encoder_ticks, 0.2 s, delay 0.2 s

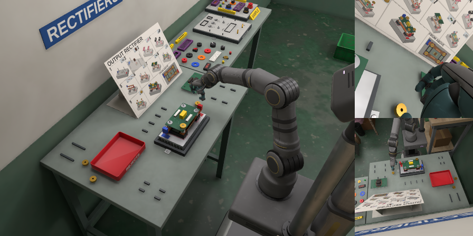R joints 36 15 12 100 -9 29 8, 513 -205 93, -2 0 -100, 89 -45 -2, 24, tips 13 14 90, 14 65 91, 5 36 62. Torso joints 421. Base. Camera 65 777 1032, 35 -62 -71, -87 -49 0
2461,2223,2190,3188,1945,2382,2136,24,13,14,90,14,65,91,5,36,62,421,0,0,2048

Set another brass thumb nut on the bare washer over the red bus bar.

2758,2448,2437,3078,2123,2382,1553,24,12,14,90,14,65,91,5,36,62,421,0,0,2048
